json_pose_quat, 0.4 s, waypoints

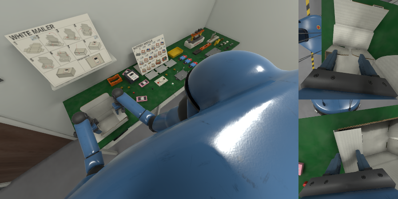R 500 -72 83, -1 20 -98, -2 98 20, 47. L 487 140 81, -1 0 -100, 100 2 -1, 66. Base. Camera 81 -43 852, 39 -32 -86, -63 -77 0
{"right": {"position": [0.500, -0.072, 0.083], "rotation": [0.003, 0.010, -0.995, -0.100], "gripper": 0.047}, "left": {"position": [0.487, 0.140, 0.081], "rotation": [0.003, -0.699, -0.715, 0.003], "gripper": 0.066}, "base": [0.000, 0.000, 0.000]}

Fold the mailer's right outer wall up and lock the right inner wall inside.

{"right": {"position": [0.502, -0.071, 0.081], "rotation": [0.002, 0.010, -0.996, -0.091], "gripper": 0.046}, "left": {"position": [0.487, 0.140, 0.077], "rotation": [0.006, -0.699, -0.715, 0.008]}, "base": [0.000, 0.000, 0.001]}
